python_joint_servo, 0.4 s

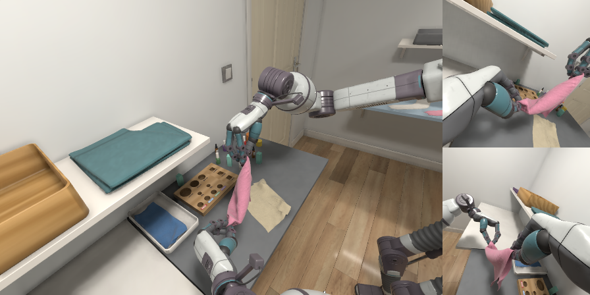R joints 84 24 -50 104 58 -69 22, 737 115 366, 7 29 -95, 70 67 25, 0, tips 19 49 154, 30 60 154, 5 61 154. L joints 47 19 14 88 78 -85 8, 754 272 224, -11 -86 -49, -98 18 -10, 0, tips 22 -52 152, 30 -69 154, 6 -66 152. Torso joints 483. Base. Camera 625 607 755, 28 -78 -57, -96 -28 -9
right.servo_j([1.462, 0.415, -0.879, 1.820, 1.012, -1.200, 0.390])
right.gripper.move(0.000)
right.move_thumb(0.019, 0.049, 0.154)
right.move_index(0.030, 0.060, 0.154)
right.move_middle(0.005, 0.061, 0.154)
left.servo_j([0.820, 0.339, 0.241, 1.544, 1.353, -1.479, 0.133])
left.gripper.move(0.000)
left.move_thumb(0.022, -0.052, 0.152)
left.move_index(0.030, -0.069, 0.154)
left.move_middle(0.006, -0.066, 0.152)
torso.move(0.483)
base.move(0.000, 0.000, 0.000)

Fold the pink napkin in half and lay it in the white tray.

right.servo_j([1.474, 0.409, -0.884, 1.813, 1.017, -1.204, 0.369])
right.move_thumb(0.023, 0.068, 0.148)
right.move_index(0.029, 0.049, 0.149)
right.move_middle(0.006, 0.055, 0.152)
left.servo_j([0.814, 0.331, 0.244, 1.529, 1.369, -1.480, 0.124])
left.move_thumb(0.023, -0.063, 0.148)
left.move_index(0.030, -0.059, 0.151)
left.move_middle(0.006, -0.065, 0.152)
